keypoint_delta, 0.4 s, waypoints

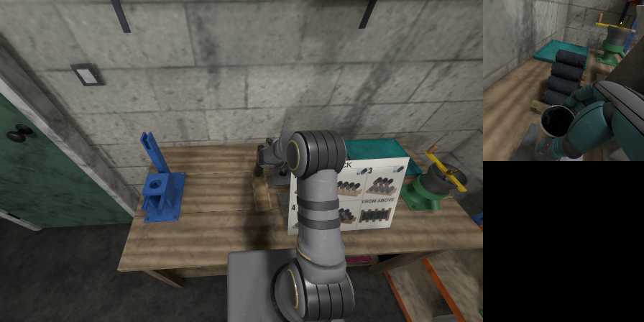R 207 649 545, 4 82 57, 100 0 -8, 38, tips 15 10 105, 18 60 105, 3 60 106. Base. Head -3 50. Camera 761, 0 77 64, 100 0 0

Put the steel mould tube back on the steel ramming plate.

R501502499512499500484499503t501515498i500494498m500495499 B500501500 E500500
